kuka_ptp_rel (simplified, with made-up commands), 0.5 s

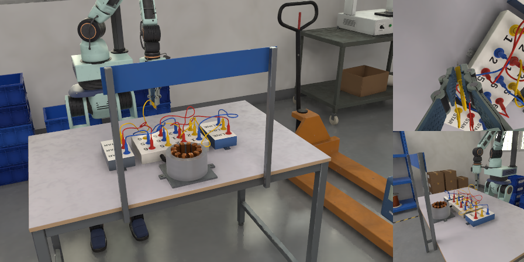R joints -65 37 -46 120 39 39 39, 405 181 968, 2 -3 -100, 72 70 -1, 11. Torso joints 450. Base. Camera 1983 -203 1546, -86 31 -41, 35 94 -3

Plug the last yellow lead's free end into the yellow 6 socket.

PTP_REL {A1 -19.00, A2 11.40, A3 -12.33, A4 4.40, A5 -9.75, A6 -15.58, A7 13.06}
GRIP(0.0)
